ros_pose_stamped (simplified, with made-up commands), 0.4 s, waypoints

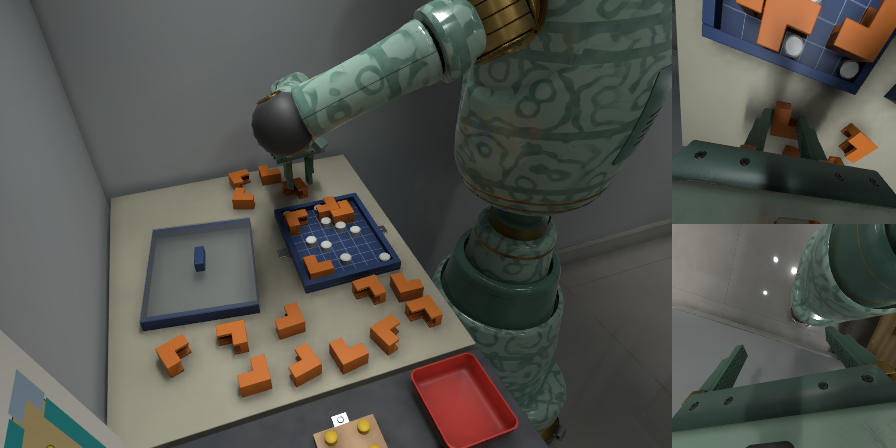R 131 -283 696, -26 4 -96, 3 100 3, 110. L 432 243 792, -1 -1 -100, 42 91 -1, 35. Base. Camera -202 898 1410, 48 -60 -64, -78 -63 0
right_pose: {position: {x: 0.1312, y: -0.2825, z: 0.6956}, orientation: {x: -0.012, y: -0.991, z: -0.017, w: 0.134}}
right_gripper: {position: 0.1100}
left_pose: {position: {x: 0.4321, y: 0.2426, z: 0.7919}, orientation: {x: -0.217, y: -0.976, z: 0.006, w: 0.001}}
left_gripper: {position: 0.0355}
base: {forward: 0.0000, left: 0.0000, turn_left: 0.000}

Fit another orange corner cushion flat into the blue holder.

right_pose: {position: {x: 0.1312, y: -0.2826, z: 0.6956}, orientation: {x: -0.012, y: -0.991, z: -0.017, w: 0.133}}
left_pose: {position: {x: 0.4313, y: 0.2424, z: 0.7788}, orientation: {x: -0.217, y: -0.976, z: 0.006, w: 0.001}}
